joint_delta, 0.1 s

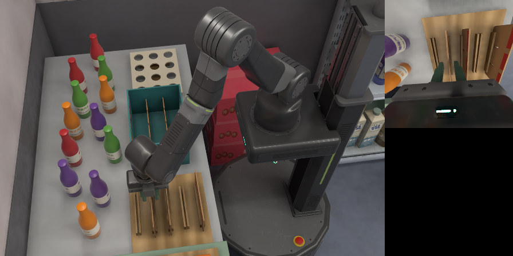R joints -36 47 90 0 43 126, 495 238 92, 0 0 -100, -100 0 0, 25. Torso joints 473. Base. Camera 453 873 1238, -8 -60 -79, -99 14 0

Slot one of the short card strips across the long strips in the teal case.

R494526496501477506500 B500500500
